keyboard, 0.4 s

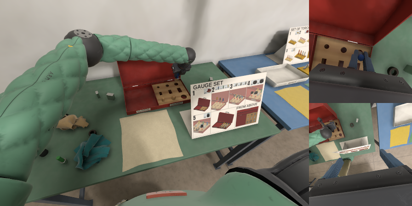R 469 16 620, 0 100 0, 97 0 25, 110. L 156 554 737, -10 91 41, 97 0 25, 15. Base. Head -14 49. Camera 664, 0 76 65, 100 0 0

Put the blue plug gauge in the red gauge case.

R> a1 L> d2 f2 w2 x6
